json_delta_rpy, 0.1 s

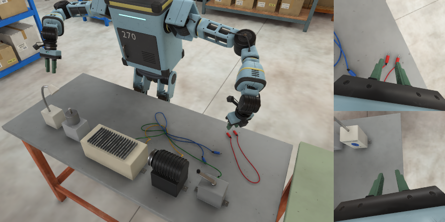R 412 -400 177, 41 7 -91, 17 -99 0, 32. L 249 649 79, -23 -25 -94, -77 64 1, 32. Base. Camera 1131 793 911, -65 -38 -66, -49 87 -1

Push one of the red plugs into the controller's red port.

{"left": {"position": {"x": 0.1, "y": -1.3, "z": -9.9}, "rotation": {"roll": 0.0, "pitch": 0.0, "yaw": -0.3}}}
